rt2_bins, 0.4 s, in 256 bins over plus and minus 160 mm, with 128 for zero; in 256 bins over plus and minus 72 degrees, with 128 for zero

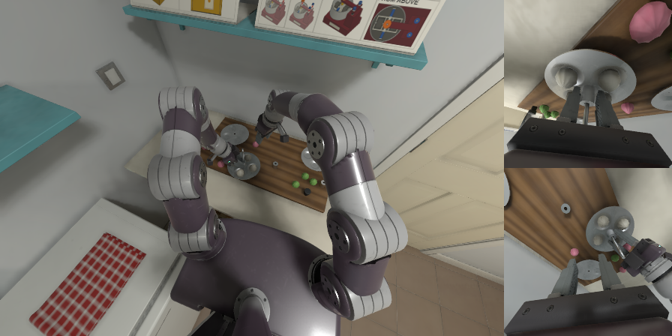R 501 130 226, 14 24 -96, -86 50 0, 40. L 445 218 76, 25 -44 -86, 87 50 0, 30. Base. Head 18 57. Camera 10 23 767, 51 16 -84, 30 -95 0

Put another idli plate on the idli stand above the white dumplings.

0 121 129 126 130 131 111 147 120 146 164 127 129 131 161 128 128 128 128 128
